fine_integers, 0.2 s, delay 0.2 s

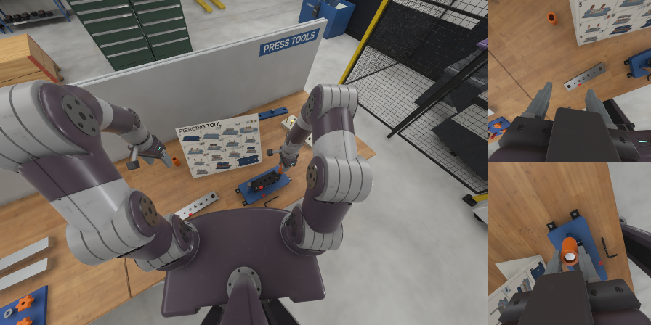R 391 -240 138, 0 0 -100, -99 -14 0, 33. L 360 295 315, 1 0 -100, -25 -97 -1, 66. Base. Camera 9 -6 866, 50 -4 -86, -9 -100 0
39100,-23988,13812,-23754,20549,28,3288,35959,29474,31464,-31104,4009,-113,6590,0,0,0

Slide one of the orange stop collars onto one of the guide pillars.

39088,-23966,9353,-23739,20529,-35,0,35928,29477,31468,-31105,4009,-104,6590,0,6,-3
